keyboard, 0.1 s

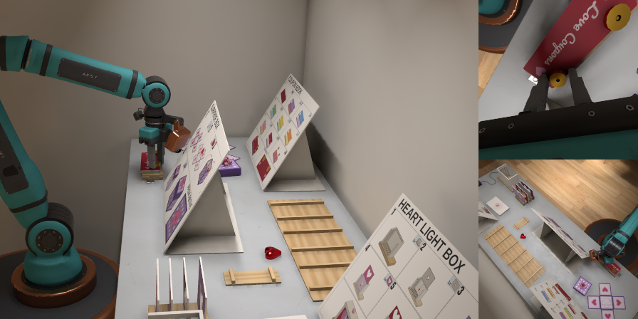R -235 679 1724, 0 100 0, 49 0 87, 33. Base. Camera 727, 1 36 93, 100 -3 0

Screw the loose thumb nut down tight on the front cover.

> d1 q12
